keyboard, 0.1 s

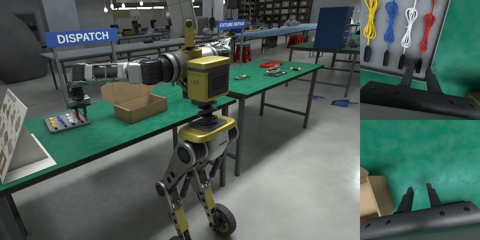R -49 419 1594, -20 95 22, 75 0 66, 34. L -592 506 1272, -12 98 17, 80 -1 60, 30. Base. Camera 552, -2 40 92, 100 4 0

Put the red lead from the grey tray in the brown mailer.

L> a1 f9 w2
